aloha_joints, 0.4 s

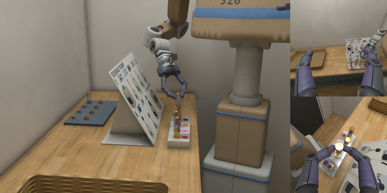R joints -49 14 23 133 -62 -19 105, 175 -217 1009, 49 55 -68, 75 -66 0, 15, tips 0 -15 145, 0 16 146. L joints 9 62 -3 141 -38 14 163, 310 131 1329, 29 -95 -15, -96 -29 -3, 126, tips 0 75 146, 0 -74 147. Torso joints 719. Base. Camera 1201 169 1354, -85 -43 -30, -45 89 -1
[0.158, 1.075, -0.054, 2.457, -0.671, 0.242, 2.846, 1.00, 0.000, 0.075, 0.146, 0.000, -0.074, 0.147, -0.849, 0.249, 0.409, 2.314, -1.089, -0.334, 1.826, 0.12, 0.000, -0.015, 0.145, 0.000, 0.016, 0.146, 0.719, 0.000, 0.000, 0.000]

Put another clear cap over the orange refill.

[0.160, 1.075, -0.054, 2.457, -0.671, 0.243, 2.848, 1.00, 0.000, 0.075, 0.146, 0.000, -0.074, 0.147, -0.824, 0.208, 0.398, 2.217, -1.082, -0.329, 1.722, 0.00, 0.000, -0.001, 0.139, 0.000, -0.005, 0.137, 0.719, 0.000, 0.000, 0.000]
